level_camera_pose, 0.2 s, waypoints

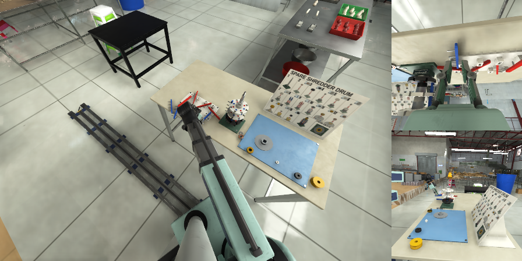R 28 714 492, 33 87 37, -75 0 66, 22. Base. Camera 783, 0 87 49, 100 0 0
R507679373533587537425500566022 B500500500

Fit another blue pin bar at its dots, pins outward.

R507684373533587537425500566022
